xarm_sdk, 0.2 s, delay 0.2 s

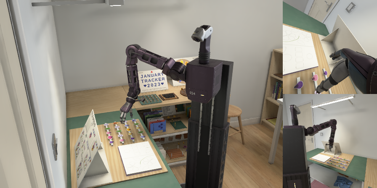R 264 -429 991, 3 -4 -100, 100 0 3, 81, tips 13 -11 103, 20 89 104, 5 90 105, -9 33 56, -18 33 50. Base. Camera 1459 546 1819, -75 -53 -39, -57 82 -3
arm.set_servo_cartesian([264.3, -428.6, 990.7, 178.1, 2.5, 89.8])
arm.set_gripper_position(850)
arm.move_thumb(12.7, -11.0, 102.9)
arm.move_index(19.7, 89.0, 104.3)
arm.move_middle(5.5, 89.6, 105.3)
arm.move_ring(-8.6, 33.3, 55.7)
arm.move_little(-18.2, 32.6, 50.4)
base.move(0.0, 0.0, 0.0)

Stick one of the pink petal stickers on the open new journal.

arm.set_servo_cartesian([262.3, -398.8, 981.4, 179.3, -3.0, 90.3])
arm.move_thumb(13.2, -10.8, 102.9)
arm.move_ring(-8.7, 33.3, 56.2)
arm.move_little(-17.8, 32.7, 50.8)
base.move(-0.1, 0.1, 0.0)
